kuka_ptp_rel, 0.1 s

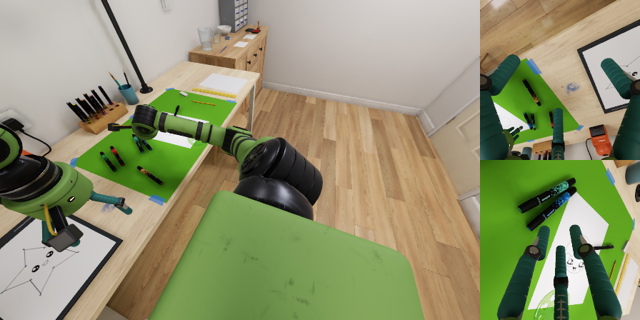R joints 36 45 -25 94 24 -75 130, 629 -400 94, 66 -26 -71, 67 -23 71, 30. L joints 97 2 -83 90 97 -98 88, 406 -78 196, 0 0 -100, 0 100 0, 102. Torso joints 637. Camera 77 -71 550, 22 -58 -78, -93 -36 0

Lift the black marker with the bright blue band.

R: PTP_REL {A1 0.09, A2 -0.21, A3 0.06, A4 -0.22, A5 -0.17, A6 -0.05, A7 0.21}
